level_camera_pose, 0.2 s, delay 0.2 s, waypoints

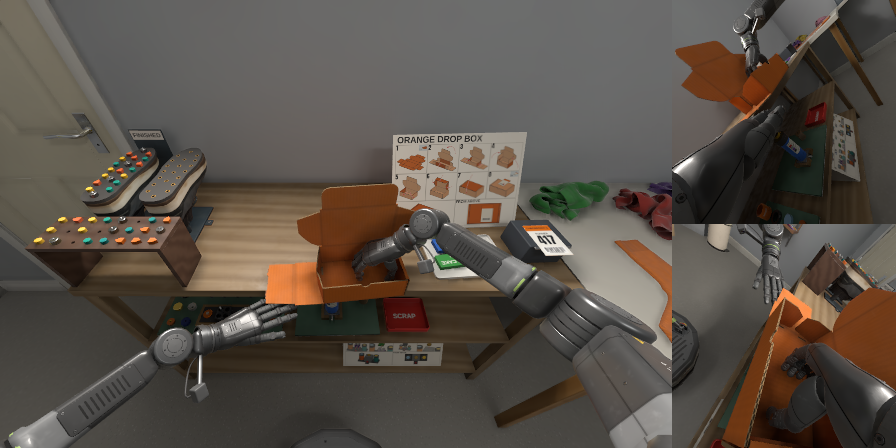R 105 592 415, 0 100 0, -100 0 9, 56, tips 16 11 124, 20 84 125, 4 81 125, -13 85 121, -27 87 109. L -183 678 289, 28 92 26, -81 37 -46, 30, tips 56 -104 74, 27 -143 97, 4 -153 102, -17 -145 98, -40 -123 85. Base. Head 0 42. Camera 1409, 0 69 73, 100 0 0
R526648354500600500400500509056t500500500i500500500m500500500r500500500l500500500 L454670322528592526419537454030t500500500i500500500m500500500r500500500l500500500 B500500500 E500500

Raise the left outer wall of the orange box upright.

R527651353501600499400501507058t500499500i501500500m500502500 L459656332535592520417540461029t499500500m500501501r499500499l500500501 E501500
